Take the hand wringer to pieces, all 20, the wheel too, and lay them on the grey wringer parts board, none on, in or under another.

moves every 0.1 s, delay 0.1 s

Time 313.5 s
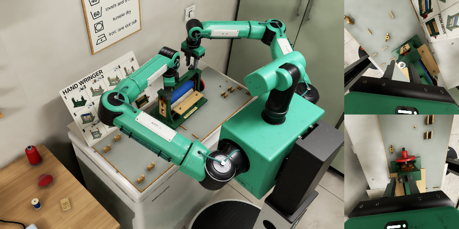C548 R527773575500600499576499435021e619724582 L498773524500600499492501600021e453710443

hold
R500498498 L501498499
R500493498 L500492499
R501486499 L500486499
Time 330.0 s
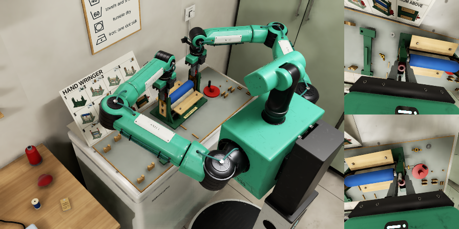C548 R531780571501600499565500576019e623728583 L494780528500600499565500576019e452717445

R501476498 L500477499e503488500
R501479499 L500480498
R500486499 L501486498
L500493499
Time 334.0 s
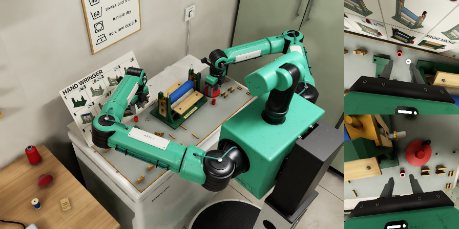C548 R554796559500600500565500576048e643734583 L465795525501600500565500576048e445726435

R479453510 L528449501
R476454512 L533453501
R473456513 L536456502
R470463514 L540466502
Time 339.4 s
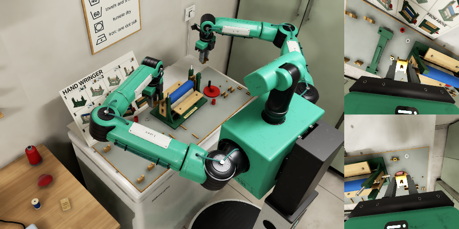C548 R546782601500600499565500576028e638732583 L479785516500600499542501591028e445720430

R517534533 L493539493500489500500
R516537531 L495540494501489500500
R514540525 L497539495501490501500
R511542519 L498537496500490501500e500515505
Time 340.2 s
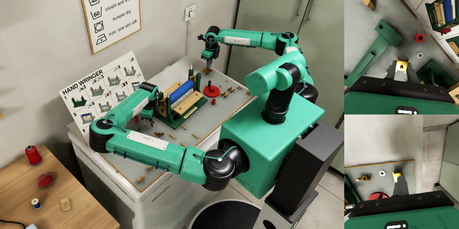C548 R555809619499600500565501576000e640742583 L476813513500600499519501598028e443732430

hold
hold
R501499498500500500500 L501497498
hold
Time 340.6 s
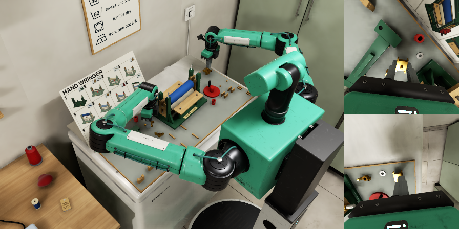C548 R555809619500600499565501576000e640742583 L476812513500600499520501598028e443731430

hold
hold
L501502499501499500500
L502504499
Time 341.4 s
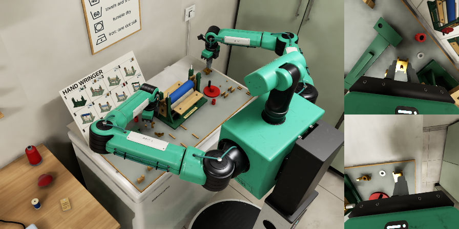C548 R555809619500600499565501576000e640742583 L477814513500600500518500598039e443733429

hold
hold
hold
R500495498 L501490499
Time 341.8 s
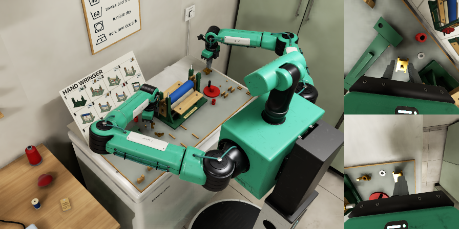C548 R555809619500600499565501576000e640742583 L476814513500600500518500598038e443733429

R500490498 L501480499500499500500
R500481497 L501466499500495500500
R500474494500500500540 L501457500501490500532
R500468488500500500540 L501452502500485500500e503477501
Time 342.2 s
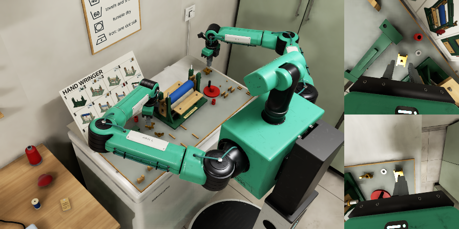C548 R555803618500600499565501576007e641739583 L477802513500600501511499599042e443727428

R499468483500500500540 L502452505500483500500e505474504
R499469480500500500520 L504454511500482500500
R499471478 L506457516500482500500
R498472477 L508461523500482499500
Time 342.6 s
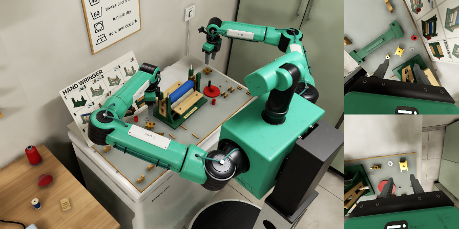C548 R554790611500600499565501576048e643735583 L478783518500600500485500599070e446717431

R499473476 L510467530500482500500
R499473476 L516477534500482500500
R499473476 L523484535500482500500
R499473477e499487499 L530493532501482500500
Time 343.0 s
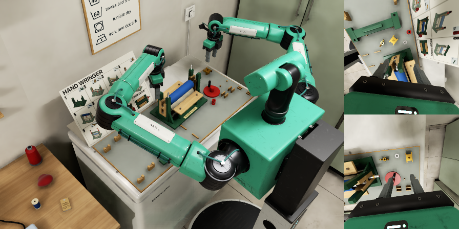C548 R554779601500600499565500576048e645731582 L485772532500600500460500591070e453711444

R498474477500500500500 L534499529501482500500e523495536
R498478480 L538505525501482500500
R499483484 L540507522501483500500
R500489489 L539510518500484500500
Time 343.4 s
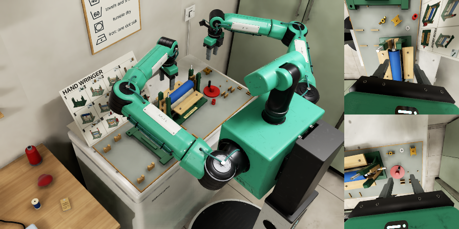C548 R553770593500600500565500576048e645726582 L500774544500600500437500578070e462710458

R499492493 L536510515500485500500
R499495495 L528508510501488500500
L517505505501492500500
L508502501
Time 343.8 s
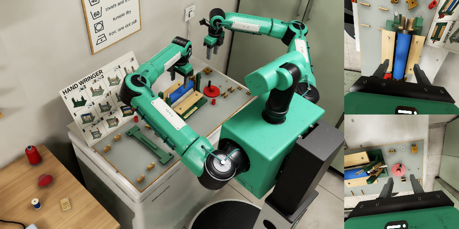C548 R553768592500600499565500576048e645725582 L512777549499600500424499565070e469710466

L502500499
hold
hold
hold
L500509499
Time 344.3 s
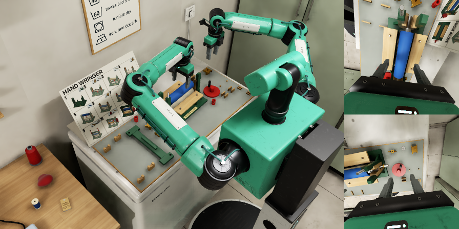C548 R553768592500600499565501576048e645725582 L513778549499600500424499565070e470711467

L499520499
L499531499
L499535499
L500529499e500515504
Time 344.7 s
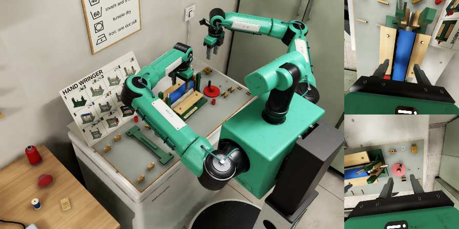C548 R553768592500600499565501576048e645725582 L512789549500600500424500565070e469717468

L500518499e501509503
L500507499e501505502
Le500504501
hold
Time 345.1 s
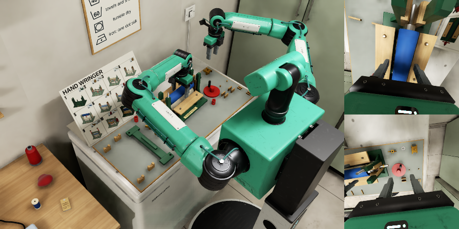C548 R553768592500600499565501576048e645725582 L512794549499600500424499565070e469719469

L500499498500500499460
L500500498500500500460
L500499498500500500460
L500499498500500500490
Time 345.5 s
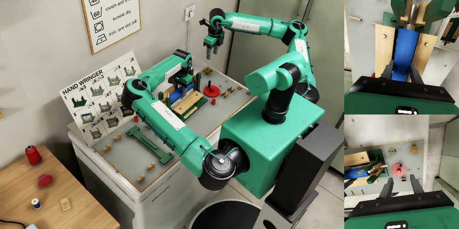C548 R553768592500600499565501576048e645725582 L512794549500600500424500565043e469719469

L500498499500500500490
L500494499500500500490
L500487498
L500473498
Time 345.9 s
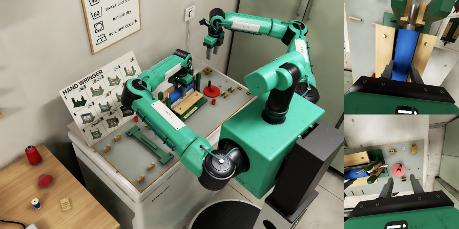C548 R553768592500600499565501576048e645725582 L512793549500600500424500565043e469718468

L500461498
L500452499
L501452498
L500455499e506479497
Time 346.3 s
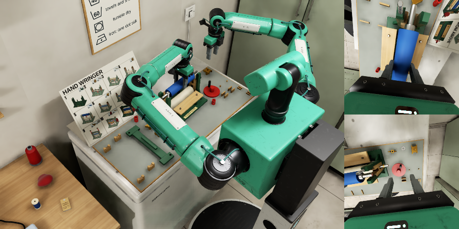C548 R553768592500600499565501576048e645725582 L512776549500600500424500565043e469710466

L500462498e506482498
L500473498e504488499
L500483498
L500491498
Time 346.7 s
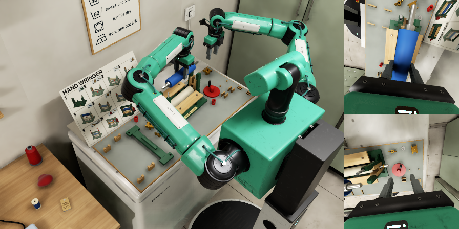C548 R553768592500600499565501576048e645725582 L512764549500600500424500565043e471704465

hold
hold
hold
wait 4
L494495490500503500500
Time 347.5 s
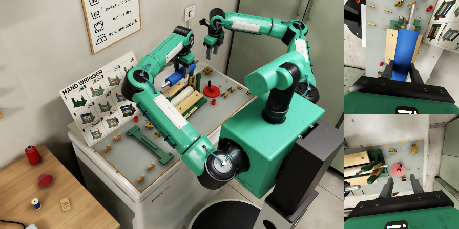C548 R553768592500600499565501576048e645725582 L512764549500600500424500565043e471704465

L488493480500508500500
L480491469501513500500
L475490460500516500500
L471490456500518500500
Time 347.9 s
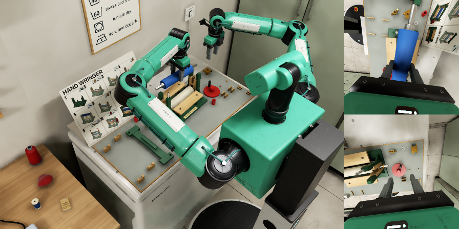C548 R553768592500600499565501576048e645725582 L505762538500600501436499577043e462703454

L471493456500519500500
L472499457500519500500e476505459
L472504457499519500500e478507459
L472510458499518501500e479512460
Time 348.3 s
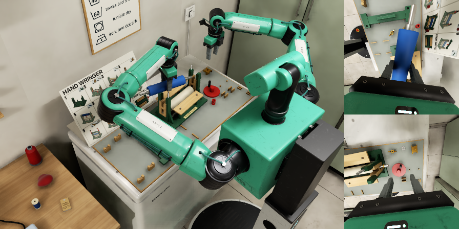C548 R553768592500600499565501576048e645726582 L493762521500600501460499592043e451705436

L472515458500518501500e480516459
L473519459500519500500e482518458
L475520460499519500500e485519460
L475521462499518500500e488519462
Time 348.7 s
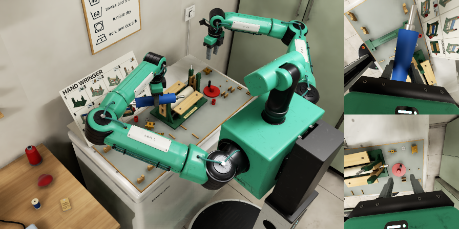C548 R553768592500600499565501576048e645726582 L481770504500600501486499599043e443712418

R501499499 L476523462500518500500e490519460
L475523462500519500500e492518458
L476523462500519501500e494519458
L476524462500518501500e497518459
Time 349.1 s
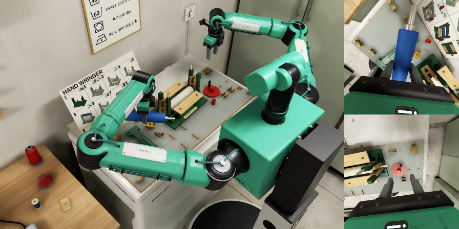C548 R553768592500600499565501576048e645726582 L471780488500600501514499599043e440720400

L476524462500518500500e500517460
L476524463499518500500e501516459
L476523463500518500500e504516461
L476524463500519500500e506514462
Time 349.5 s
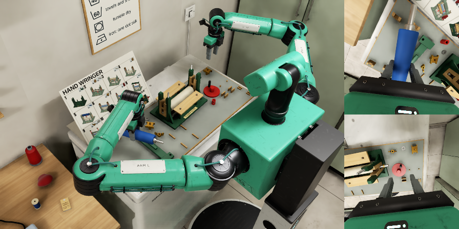C548 R553768592500600499565500576048e645725582 L460791473501600501540499592043e440727382

L477525464500519501500
L479528467500518501500
L482532471499517500500
L489533482499514500500
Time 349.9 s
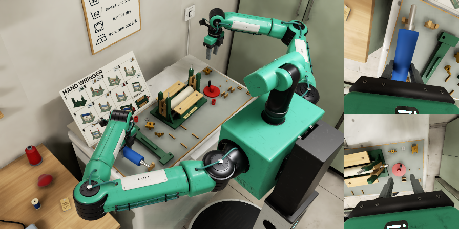C548 R553768591500600499565500576048e645726582 L451804459501600501563499578043e444733367

L496531493500510501500
L500521499
L501512500500501500515
L501505499500500500510
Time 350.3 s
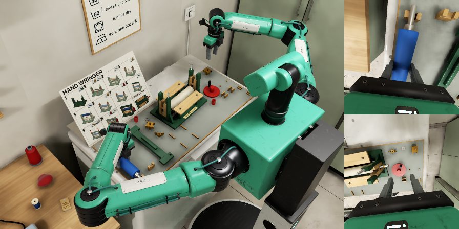C548 R553768592500600499565500576048e645726582 L450815458500600501570499572047e444736367

hold
hold
hold
hold
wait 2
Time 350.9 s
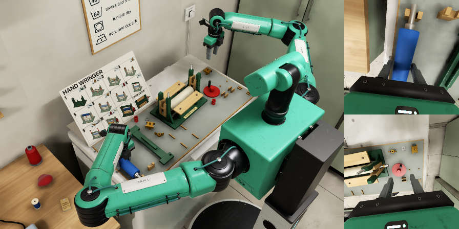C548 R553768592500600499565500576048e645726582 L450815457500600500570499572053e444737367

L501498501
hold
hold
hold
R498499496 L501490499
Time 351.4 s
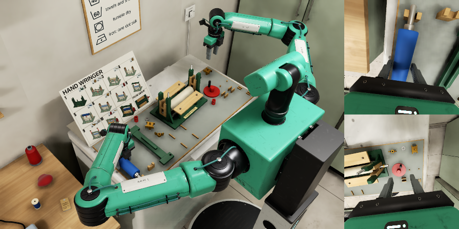C548 R553768592500600499565500576048e645726582 L450815458500600500570499572053e443737367

R494498492 L501478499
R487498486 L502463501e501487498
R481497480 L504453503500500500494
R477497476 L508449510
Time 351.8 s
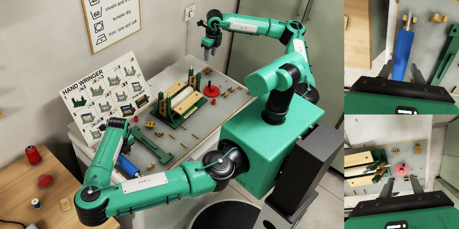C548 R548768586500600499565500576048e640725582 L450802459500600501570499572047e444732366

R475497475 L512450517500499500500
R475498475 L517456526
R476498476 L521461532500499500500e492480538
R480498479 L525467537e492480544
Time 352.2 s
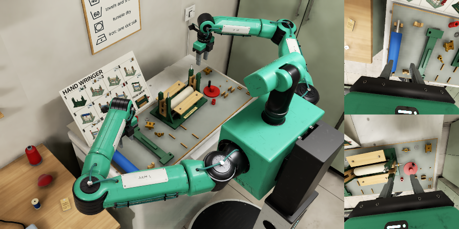C548 R537767576500600500565500576048e629724582 L456783469500600501569499573047e442725376

R485498483 L526471538500499500500e495479548
R490498488 L528474540500499499500
R495498493 L528477541500499499500
R498498497 L528480543500499500500
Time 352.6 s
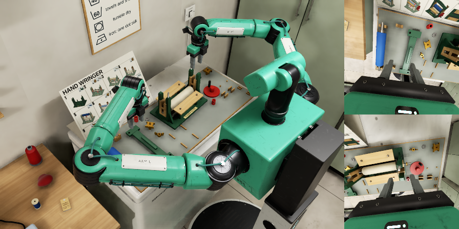C548 R531766571500600500565500576048e623723582 L467772485501600500568499574047e440717396

L529483544
R501499499 L530487544500499500500e508486553
L530490545
L529492545501499500500
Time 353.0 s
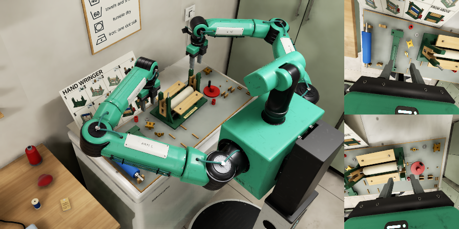C548 R531766571500600499565500576048e623723582 L479766505500600500567500575047e444711418

L529495544501499500500
L528498542501499500500
L525501538501499500500e518497543
R501499499 L518502528
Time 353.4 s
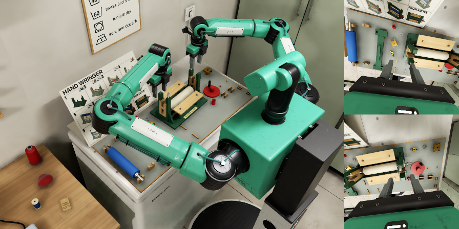C548 R531766571500600499565500576048e623723582 L491766523500600500565500576047e451710438

L511501516
L505499506
L502499501
hold
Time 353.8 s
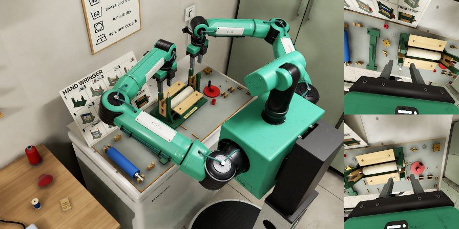C548 R531766571500600499565500576048e623723582 L494766527500600500565500576047e453710443

hold
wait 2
L500499498
L499499497
hold
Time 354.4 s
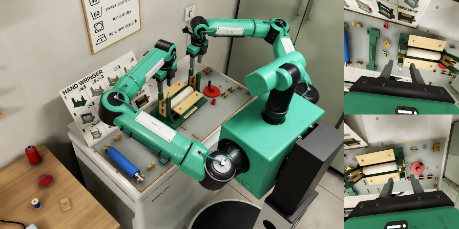C548 R531766571500600499565500576048e623723582 L494766527500600501565499576047e453710443

hold
hold
R500506499 L500507499
R500516499 L500517499
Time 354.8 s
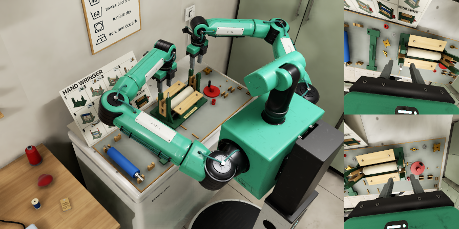C548 R531767571500600499565500576048e623723582 L494767527500600501565499576047e453710443

R500530499 L500530499
R500539500 L500539500
R500539499 L500540500
R500532499e500512501 L500533499
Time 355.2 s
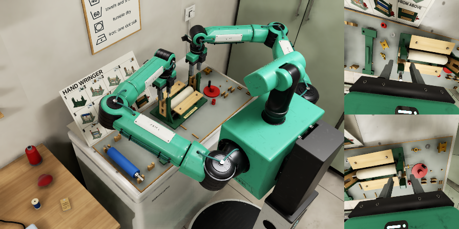C548 R531782571500600499565500576048e623730583 L493782527500600500565500576047e451718444

R501521498 L501522498
R501513498 L501513498
L501506499
L500501499
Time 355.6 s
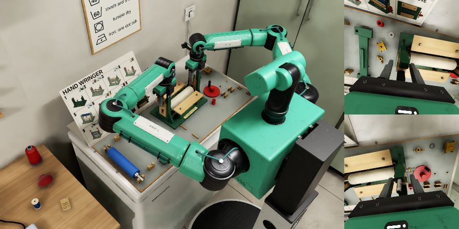C548 R531789571500600499565500576048e624733583 L494789527500600501565499576047e451721445

R500499499 L500499499
R500499499500500500460 L500498499500499500460
R501499499500500500460 L500498499500499500460
R501499499500500500465 L500499499500500500460
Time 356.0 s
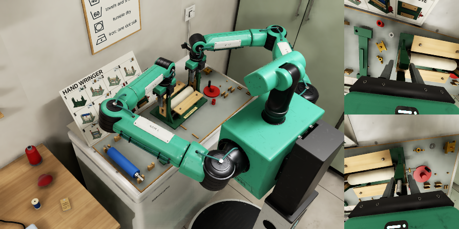C548 R531789571500600499565501576028e624733583 L494789527500600501565500576028e451721445

L500499499500500500472
R500498498 L500498498
R500491498 L500491498
R500481498 L500481498e502489500
R500464499 L500464498
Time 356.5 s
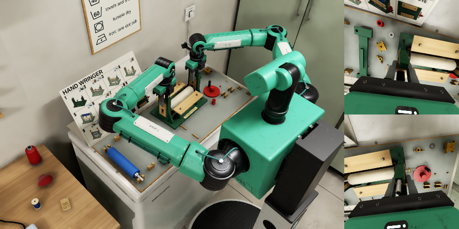C548 R531787571500600499565501576028e624731583 L493787527500600500565499576028e451719444

R501451499 L501452498
R501446498 L500447498
R500450498 L500450498
R500462498 L500462498
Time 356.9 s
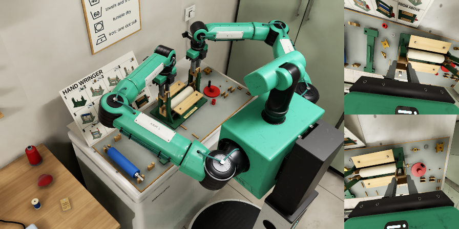C548 R531768571500600499565501576028e623723582 L493768527500600501565499576028e453710443

R500475499 L501476499
R500489499 L500489499
R500496499
hold
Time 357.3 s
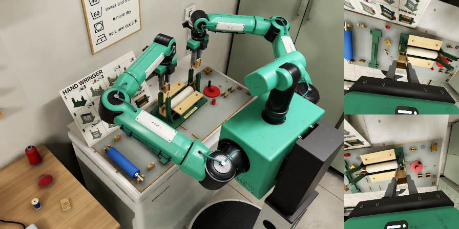C548 R531759571500600499565501576028e622720582 L493759527500600500565500576028e453707443

hold
L501499499
hold
R502498501500501500500 L501497494500498500500e501496498
R505495505500503500500e502495499 L502494486500493500500
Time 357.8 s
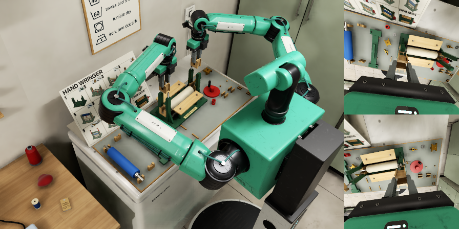C548 R531759571500600499565501576028e622720582 L493759527500600500564500576028e453706442

R510494511501506500500e508496500 L504493477500488500500
R515495518501509500500e513500501 L506497470500484500500
R519503523500512500500e517506502 L507506468500482500500
R520512525500514500500e519509502 L506515469500481500500
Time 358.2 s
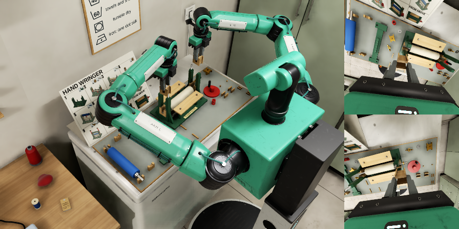C548 R536757577500600500572500569028e628720582 L495758517500600501549500587028e451704434

R519522524500514500500e518511502 L505522472500481499500
R516528521500514500500 L504526476500481499500
R513531518500514500500 L504528479500481499500
R512533515501514500500 L504530480500481500500
